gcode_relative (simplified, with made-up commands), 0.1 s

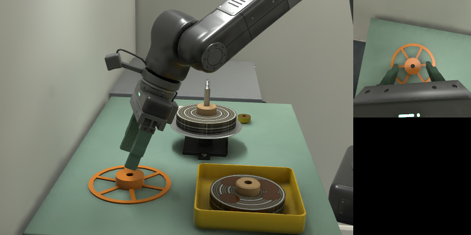R 477 426 61, 30 23 -93, 60 -80 0, 69. Camera 45 1160 441, 40 -85 -34, -90 -43 2

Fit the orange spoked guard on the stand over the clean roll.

G91 G1 X-0.2 Y-0.1 Z-0.5
